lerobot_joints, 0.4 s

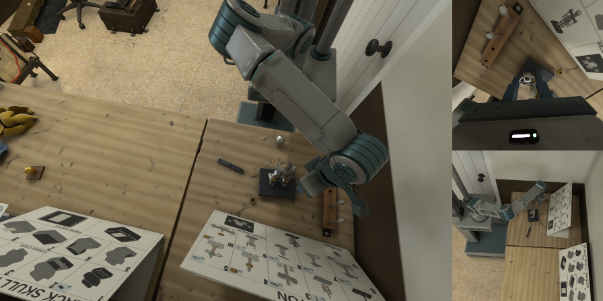R joints 35 57 81 94 123 -85 9, 565 95 964, -6 -6 -100, 70 -72 0, 37. Torso joints 477. Base. Camera 760 -78 1526, -40 -11 -91, -21 98 -2
{"j1.pos": 34.8, "j2.pos": 57.3, "j3.pos": 80.7, "j4.pos": 94.2, "j5.pos": 123.3, "j6.pos": -84.7, "j7.pos": 9.4, "grip.pos": 33, "t1.pos": 477.0, "forward.pos": 0.0, "left.pos": 0.0, "turn_left.pos": 0.0}

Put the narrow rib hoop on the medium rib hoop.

{"j1.pos": 39.0, "j2.pos": 51.6, "j3.pos": 83.2, "j4.pos": 91.9, "j5.pos": 130.6, "j6.pos": -87.8, "j7.pos": 22.1, "grip.pos": 24, "t1.pos": 475.9, "forward.pos": -0.1, "left.pos": 0.0, "turn_left.pos": 0.0}
